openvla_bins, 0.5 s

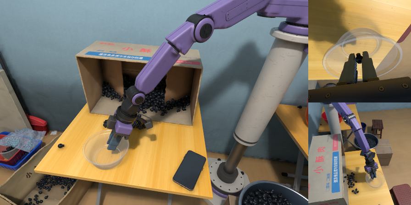R -153 151 624, -44 80 40, 26 54 -80, 16. Camera 546, 5 -82 -57

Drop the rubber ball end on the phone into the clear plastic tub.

127 129 129 129 128 129 121
